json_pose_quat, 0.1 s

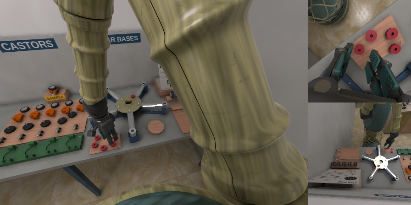R 544 25 76, 0 -1 -100, 89 45 0, 39. Base. Head -24 42. Camera 127 -34 624, 68 -30 -66, -40 -91 0
{"arm": {"position": [0.544, 0.025, 0.076], "rotation": [0.001, 0.523, 0.852, -0.003], "gripper": 0.039}, "base": [0.000, 0.000, 0.000], "head": [-0.417, 0.725]}

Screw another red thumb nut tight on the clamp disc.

{"arm": {"position": [0.543, 0.026, 0.072], "rotation": [0.002, 0.524, 0.852, -0.004]}, "head": [-0.415, 0.725]}
